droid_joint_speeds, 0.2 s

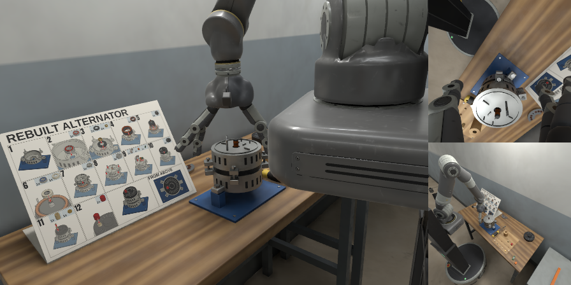R joints 69 22 46 142 -44 32 -20, 358 -143 169, 0 0 -100, 94 34 0, 152, tips 0 -90 176, 30 124 157, 0 88 179, -30 121 161. Torso joints 854. Base. Camera 21 530 433, 47 -82 -31, -88 -48 -7

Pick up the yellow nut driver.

[0.15, -0.10, 0.17, 0.00, 0.14, 0.10, -0.17, 0.12, 0.000, 0.028, -0.001, 0.000, 0.000, 0.000, 0.000, -0.019, 0.005, 0.000, 0.000, 0.000, -0.001, 0.000, 0.000, 0.00]
